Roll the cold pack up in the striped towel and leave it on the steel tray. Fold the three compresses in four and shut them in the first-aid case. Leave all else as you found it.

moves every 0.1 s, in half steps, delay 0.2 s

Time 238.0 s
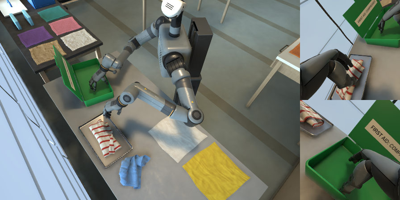C552 R418761481499600500416499446090t517496625i528600625m506605625r482605621e477733574 L454732402500600500600500499033t517478623i526429624m506429625r485428621e563710384

R525504517t500486496e508502521 L503498502
R528504516t500482495
R528504516t501480494
R526504515t501478493
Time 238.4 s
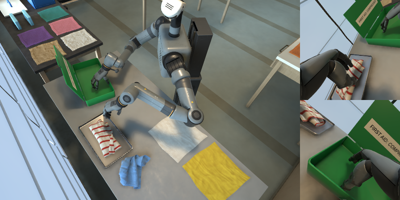C552 R422761484499600500416499446086t516500625i528600625m506605625r482605621e479734578 L454732402500600500600500499033t517478623i526429624m506429625r485428621e564710384

R524502514t501479493
R517500510t501482494
R512500507t501482494
R510500503
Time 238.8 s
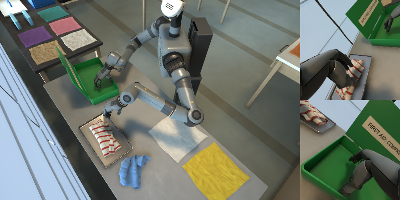C552 R425761486499600500416499446096t517490623i528600625m506605625r482605621e481735581 L454732402500600500600500499033t517478623i526429624m506429625r485428621e563710384

hold
hold
Rt501491496
Rt501492496
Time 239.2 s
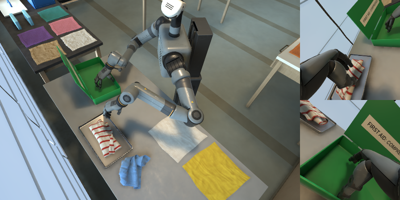C552 R426761486499600500416499446096t517484621i528600625m506605625r482605621e482735581 L454732402500600500600500499033t517478623i526429624m506429625r485428621e563710384

Rt501494497
Rt501496498
R502496501t500504502i500500499m500497500r500496500
R500482500501502498500t500513504i499494499m500492500r501491500
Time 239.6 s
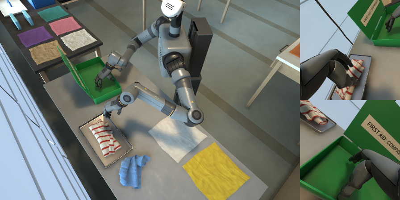C552 R426761486499600500416499446096t517481619i528600625m506605625r482605621e482735581 L454731402500600500600500499033t517478623i526429624m506429625r485428621e563710384

R498462496501504498500t499517504i499492499m500489500r501488500
R499438490501506498500m500489500r501488500
R504420481501512498500t500510500i499493499m500488500r501488500
R521414468500518500500t500511500i499489500m500488500r501488500
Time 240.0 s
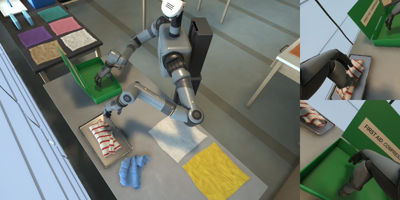C552 R426754486500600500415500448079t517497624i528591625m506594625r483593621e479733579 L454731403500600500600500499033t517478623i526429624m506429625r485428621e563710384

R541420454500522500500t500511500i499488500m500488500r501488500
R554438444500522500500t500512500i499488500m500488500r501488500
R560458438500522500500t500511500i499490500m500488500r500495500
R564474438500522500500t500510500i500495500m500494500r500495500e478474434
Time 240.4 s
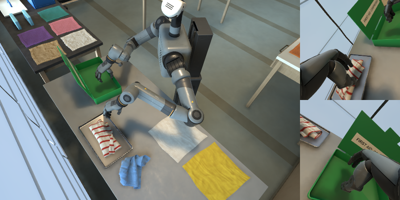C552 R434737476501600500408501462053t517510624i526578625m506580625r485578621e473730566 L454731403500600500600500499033t517478623i526429624m506429625r485428621e563710384

R569484438500520500500t500499500i500499500m500499500r500497500e467452446
R571490438500518500500t500509499i499493499m500496499e467440446 Le501492498
R569494441500516500500t500501500i500498500m500498500r500498500e473440443
R557496455500512500500t500505500e481452454
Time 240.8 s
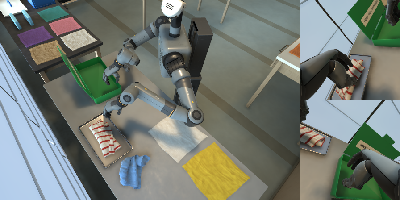C552 R450733461500600500402500478036t517519623i526570624m506572624r485572621e467721552 L454731403500600500600500499033t517478623i526429624m506429625r485428621e564709384

R538498471501508498500t500507499i500497499m500498499e489466468
R517498487t500502500i500501500m500501500e495482485
R504500498498502499500m500501500
hold
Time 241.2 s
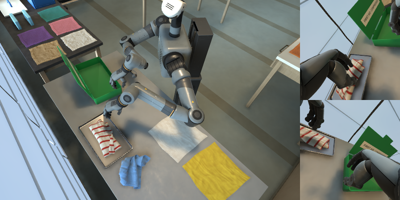C552 R457732456500600501401501483029t517524623i525569624m506570624r485572621e464713545 L454731402500600500600500499033t517478623i526429624m506429625r485428621e564709384

R499500502
hold
hold
B495500500
B482500500
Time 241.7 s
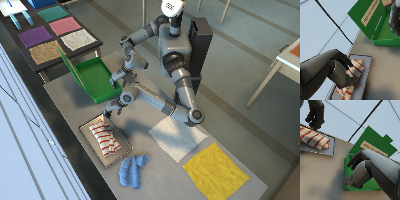C552 R457733456501600500401501483033t517522624i526571625m506572624r485572621e464714545 L454731402500600500600500499033t517478623i526429624m506429625r485428621e564709384

B466500500
B455500501
B452500501
B458500501
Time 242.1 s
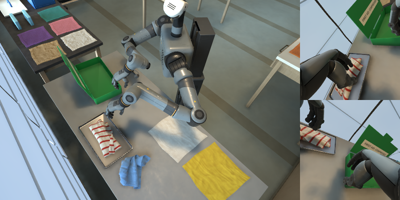C552 R466733456501600500401501484033t517522624i526571625m506572625r485572621e477714546 L463732403500600500600500499033t517478623i526429624m506429625r485428621e576709385

B471500501
B487500501
B498500507
B502500518
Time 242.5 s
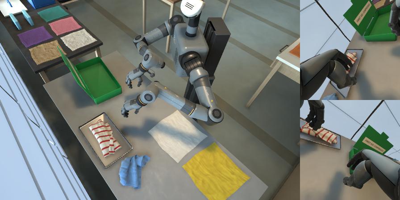C552 R484732457500600500401500483033t517522624i526571625m506572625r485572621e490714547 L481731404499600500600501500033t517478623i526429624m506429625r485428621e590709386

R498500499 B501500533
R506498497 L506498497 B500500547
B500500558
B500500566
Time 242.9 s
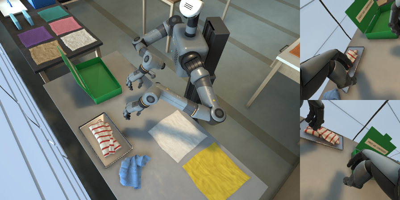C552 R487733449501600500403501475033t517522624i526571625m506572625r485572621e487714539 L489731396500600500600500508033t517478623i526429624m506429625r485428621e600709387

R498500499500498500500 L500500500 B500500571
B500500574
B500500576
B500500575
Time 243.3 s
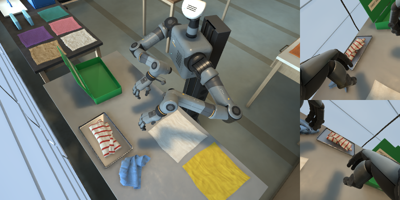C552 R500733433501600500410501457033t517522624i526571625m506572625r485572621e483713518 L511731381500600500597500526033t517478623i526429624m506429625r485428621e625709394

B500500571
B500500564
B500500556
B500500545
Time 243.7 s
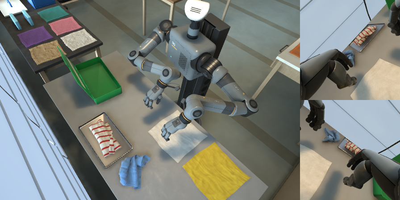C552 R521732416501600500423501436033t517522624i526571625m506572625r485572621e483713497 L544731368500600500587500548033t517478623i526429624m506429625r485428621e648709406

R499500502 L497500501 B500500532
B500500519
R496500502500502500500
L496500502
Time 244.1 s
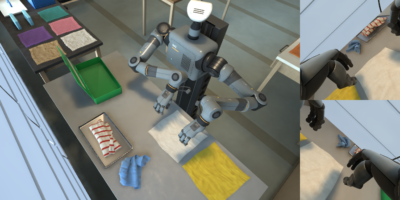C552 R531732410500600500430500429033t517522624i526571625m506572625r485572621e485713487 L559731365500600500582500557033t517478623i526429624m506429625r485428621e659709414

R497500501
hold
hold
R502506501e497496501 L503506502
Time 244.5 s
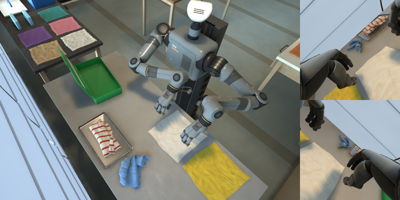C552 R530732410500600500429501429033t517522624i526571625m506572625r485572621e484714487 L559731365500600500582500558033t517478623i526429624m506429625r485428621e659709414

R504512500e493490500 L505512503
R506522501e491484499 L509524508
R509534501500502500500e489482498 L513534510
R512542500e490480497 L515542511
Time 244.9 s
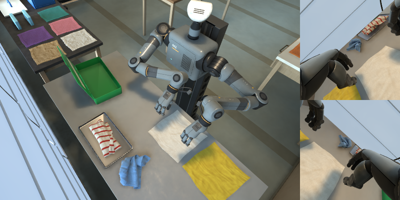C552 R531735410500600500429501429033t517522624i526571625m506572625r485572621e483712487 L560734366500600500582500557033t517478623i526429624m506429625r485428621e660710416

R511546502500502500500e492482498 L516546512
R511546502500504500500e493480496 L516548512500498500500
R511548502e497480494 L515548511
R509546501500502500500e499484495 L513548510
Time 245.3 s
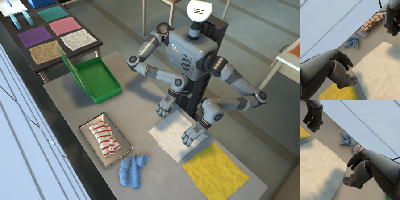C552 R534745410500600500428500431033t517522624i526571625m506572625r485572621e482707486 L564744368500600500582500558033t517478623i526429624m506429625r485428621e663713422

R506546501500502500500e502496497 L512548507
R506548501e505510499 L512550507502500501500
R507548500498502499500e509518501 L510550506
R504548500e509518501 L509548505
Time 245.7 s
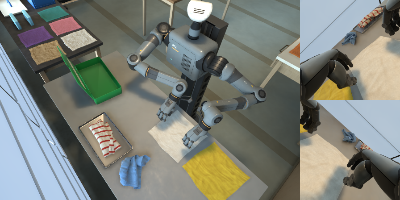C552 R535756411500600501427500432033t517522624i526571625m506572625r485572621e482706485 L566755370500600500581500558033t517478623i526429624m506429625r485428621e665715428

R504548500500502500500e509516501 L508548507
R504544500500502500500 L508548507
R504540500 L505542503
R502530501 L503530502
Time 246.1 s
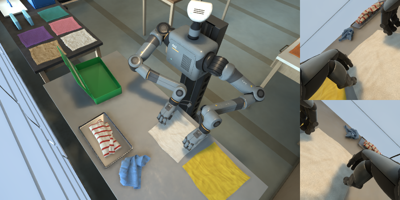C552 R537766410500600500426500433033t517522624i526571625m506572625r485572621e484710485 L568766372500600500581500558033t517478623i526429624m506429625r485428621e665718432

R500516500 L502518501
R499508502500502500500
hold
hold
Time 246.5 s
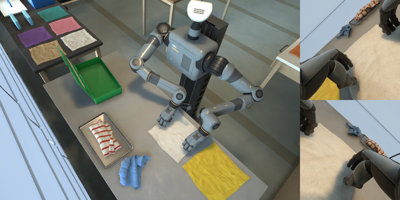C552 R537770411500600500425500433033t517522624i526571625m506572625r485572621e485712486 L569771372500600500582500558033t517478623i526429624m506429625r485428621e665719433

L500500500
hold
R500502500 L500504500
R500506500 L500506500
R500510500 L500508500
R500510500 L500508500
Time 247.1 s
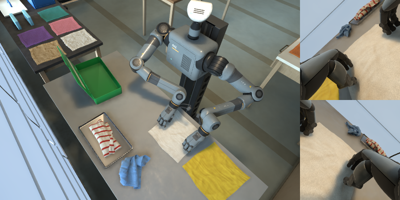C552 R537771411500600500425500434033t517522624i526571625m506572625r485572621e485712486 L569771372500600500582500558033t517478623i526429624m506429625r485428621e665719433

L500510500
Lm500499499
R498508499
L500508500
hold
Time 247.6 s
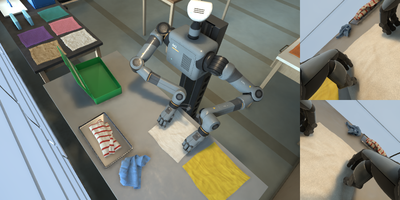C552 R537771411500600500425500434033t517522623i526571625m506572624r485572621e485713486 L569771372500600500582500558033t517478623i526429624m506428624r485428621e665719433

Rm500499500
hold
Lt501499500
R500506500i500501500
hold
Rt500502500i500498500m500497500r500497500 Lt501497500i500502500m500502500r500503500
R500508500t500504500i500496500m500495500r500495500 Lt500495500i500504500m500504500r500505500
Ri500496500 Lr500505500
Rt500504500i500495500m500495500r500495500 L501506498i500504500m500504500r500506500
Rt500504500i500496500m500495500r500495500 Lt501496500i500504500m500504500r500506500
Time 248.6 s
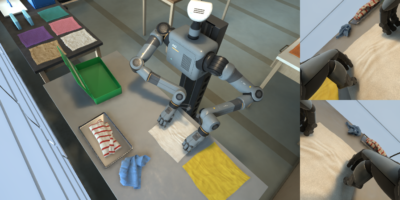C552 R537771411500600500425500434029t516523623i526569625m506568624r486568621e485713486 L569771372500600500582500558029t516477623i525431624m506431624r486432621e665719433

R497506498t501505500i500495500m500495500r500495500 L501508498t500496500i500504500m500504501r500506500
Rt501505500i500495500m500495500r500495500 L500508500t500495500i500504500m500504500r501506500
Rt501505500i500495500m500495500r500495500 Li500504500m500504500r501506500
R497508498t500505500i500495500m500495500r500495500 Lt501495500i500504500m500505500r501506500
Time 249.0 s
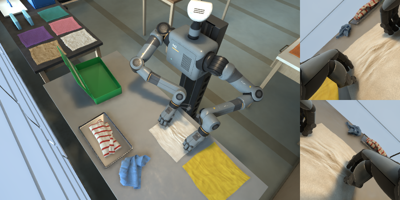C552 R537771411501600500425500434019t516527624i525563625m506562625r486562621e485713486 L569771372500600500582500558021t516474624i525437624m506436625r486439621e665719433

Rt500506500i500495500m500495500r500495500 Lt501494500i500504500m500504500r501506500
Rt500507500i500495500m500495500r500495500 Lt501494500i500505500m500505500r501506500
Rt501507500i499495500m500495500r500495500 Lt501494500i500505500m500505500r501506500
R497508498t501508500i499494500m500495500r500495500 L499508497t500493500i500505500m500505500r501506499
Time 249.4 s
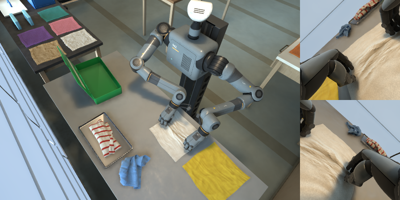C552 R537771411501600500425500433012t516529624i524558625m506556625r487556621e485713486 L569771372500600500582500558013t516470624i525441625m506440624r487446621e665719433

Rt501509499i499494500m500495500r500495500 Lt500493500i500505500m500505500
R497508498t500509499i499493499m500495500r500495500 Lt500493499i500505500m500505500
Rt500509499 Lt500492499i500505499m500505500
Rt501505499i500497499m500499499 L501508498500498500500t500493499i500505499m500505500
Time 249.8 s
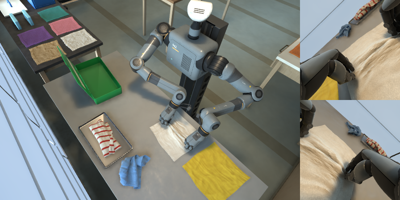C552 R537771411501600500425500434000t516535625i524553626m506550625r487550621e485713486 L569771372500600500582500558001t516464624i524447625m506447625r487452621e665719433

R497506501t502518494i499491497m500495497 Lm500504500
Rt504530488i499484493m500491495 Lt500494500
Rt505537482i498480490m500488494 Lt500493499
R498508499 Lt501491497i500505498m500503498
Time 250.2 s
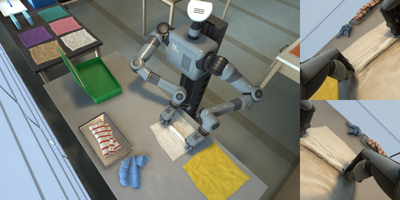C552 R537771411500600500425500434000t516537625i524549624m506550625r487548621e485713486 L569771372500600500581500558000t516460624i524450625m506451625r487453621e665720433

Lt503478491i499513495m500507496
Lt505468484i498519491m500510494
Lt506466483i498520490m500510494
Lt506468483
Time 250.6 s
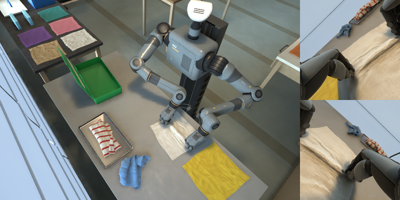C552 R537771411500600500425500434000t516538624i523546624m506549625r487548621e485713486 L569771372500600500581500558000t516458624i524450625m506452625r487453621e665720433

R498506499
L500508500
Lt506469484
hold
R498508499
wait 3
R498506499
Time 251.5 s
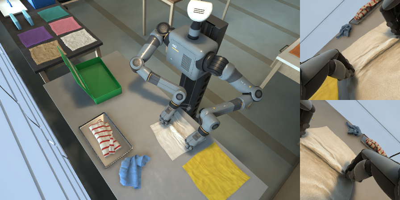C552 R537771411500600500425500434000t516538624i523546623m506549625r487548621e485713486 L569771372500600500581500558000t515456623i524450625m506452624r487453621e665720434

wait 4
R498508499
hold
hold
hold
R500498500 L500500500
R500490500 L500492500
R498486499 L500486500
R499482502 L500482500
R499480502 L500478500
R500482500 L500480500
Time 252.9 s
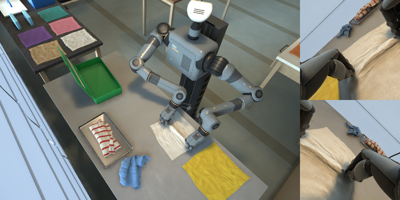C552 R537768411500600500425500434000t515541624i523546623m506550626r487548621e485712486 L569769372500600500581500559000t515456623i524450625m506452625r487453621e665719433

R500490500 L500490500t501502500i500499500m500497500r500496500
hold
Lt501501500
R500500500 Lt503482494i499510496m500504498
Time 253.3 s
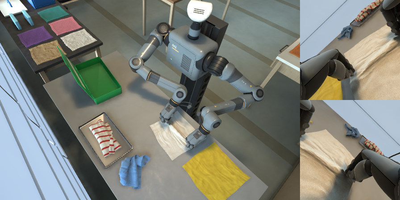C552 R537765411500600500425500434000t515541624i523546623m506550626r487548621e485711486 L569766372500600500581500559000t516458623i524448625m506450625r487450620e665718433

Lt503482493
Lt502491497i500506498m500502499
Lt501500500i500501500m500500499
Lt501503500i500499500m500498500r500498501
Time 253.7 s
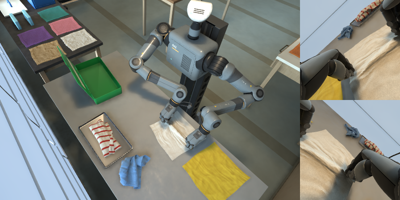C552 R537765411500600500425500434000t515541624i523546623m506550626r487548621e485711486 L569766372500600500581500559000t516456623i524448625m506449625r487449621e665718433

L497500501t500512501i501490501m500490501r499490501
Lt500521500i502480500m500482501r498479501
L497502501501500498500t500522500i502479500m500479500r498482500
L497502501i501485499r499490499
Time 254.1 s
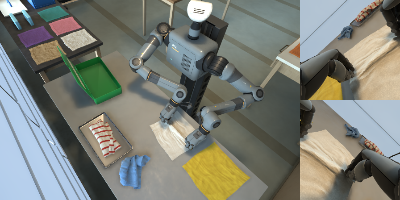C552 R537765411500600500425500434000t515541624i523546623m506550626r487548621e485711486 L568766372500600500581500559011t516467624i525439626m506440625r486439622e665718433

L497500498i501494499r499493499
L497500498501502498500t501502500
hold
L497502501
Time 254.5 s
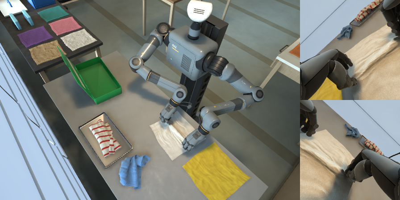C552 R537765411500600500425500434000t515541624i523546623m506550626r487548621e485711486 L568767372501600501581499558040t516482624i526425625m506425625r485426621e664718431

hold
L497502501
L497506501
L497510501
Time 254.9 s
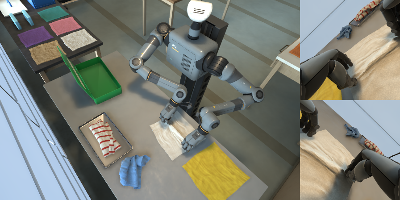C552 R537765411500600500425500434000t515541624i523546623m506550626r487548621e485711486 L567767372501600501582498558040t517482624i526425625m506425625r485425621e664718430

L498510499
L498510499
L499510502
L499508502
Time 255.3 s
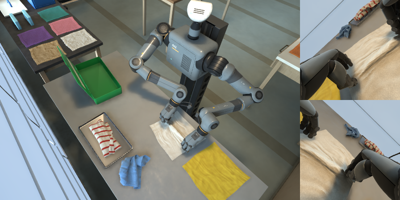C552 R537765411500600500425500434000t515541624i523546623m506550626r487548621e485711486 L567769372501600501582498558040t517481624i526425625m506425625r485424621e664719430

hold
hold
hold
L500504500
L500508500
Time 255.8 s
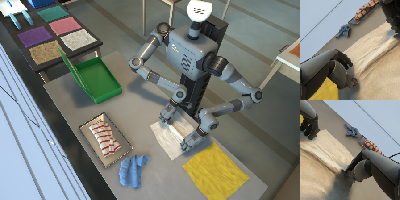C552 R537765411500600500425500434000t515541624i523546623m506550626r487548621e485711486 L567770372501600501582498558040t517481624i526425625m506425625r485424621e663719431

L500510500
L500510500
L502512501501498498500
hold
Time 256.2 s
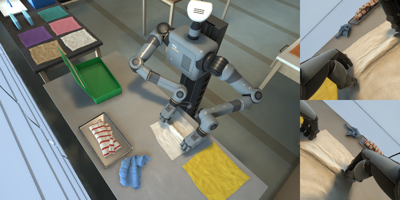C552 R537765411500600500425500434000t515541624i523546623m506550626r487548621e485711486 L566771372501600500582499558039t517482624i526426625m506426624r485424621e663720431

Lm500499500
L502510501
Lm500498501
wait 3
Lt499500500m500498501
L502508501500500500500i500499500
hold
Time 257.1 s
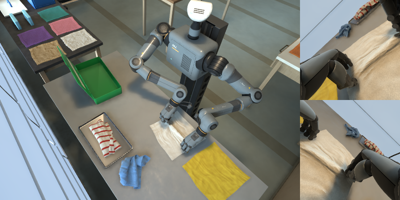C552 R537765411500600500425500434000t515541624i523546623m506550626r487548621e485711486 L566771372501600500581499558039t517482624i526425625m506426624r485424621e663720431

L503510499
Lm500498501
hold
Lm500497501
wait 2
Lt500495500i500504500m500504500r500505500
Lm500505500
Li500505500
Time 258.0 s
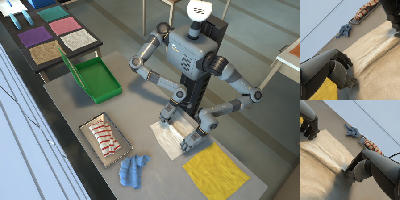C552 R537765411500600500425500434000t515541624i523546623m506550626r487548621e485711486 L566771372501600500581500558040t517481624i526425625m506425624r485425621e663720431

L502508501t500495500i500504500m500505500r500505500
Lt500495500i500504500m500505500
Lt500495500i500504500m500505500r500505500
Lt500494500i500504500m500505500r500505500
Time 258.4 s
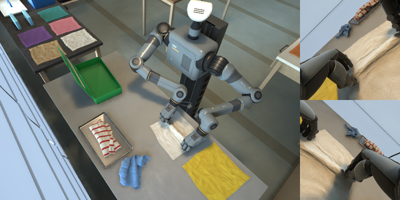C552 R537765411500600500425500434000t515541624i523546623m506550626r487548621e485711486 L567771372501600500581499558032t516479624i526430625m506431624r485431621e663720431

L501510498t500493499i500504500m500505500r500505500
Lt501492499i500504500m500505500r500505500
Li500504500m500505500r500505500
L500508500t501494500i500504500m500505500r500505500
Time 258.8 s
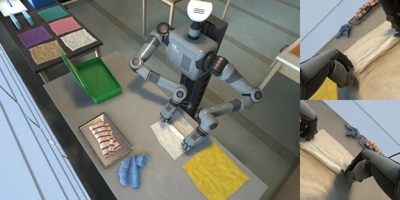C552 R537765411500600500425500434000t515541624i523546623m506550626r487548621e485711486 L567771372501600500581499558023t516476624i525435625m506437624r486437621e663720431

L502508501i500504500m500505500r500505500
Lt500495500i500504500m500505500r500505500
Lt500494500i500505500m500505500r500505500
Lt500494500i500505500m500505500r500505500
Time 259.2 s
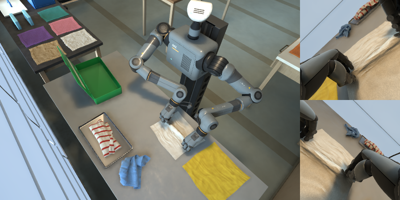C552 R537765411500600500425500434000t515541624i523546623m506550626r487548621e485711486 L567771372501600500581499558012t517471624i525440625m506443625r487443621e663720431

L501510498t500493500i500505500m500505500r500505500
Lt500492499i500505500m500505500r500505500
L501510498t500491499i500505500m500504500r500504500
Lt500490499i499506500
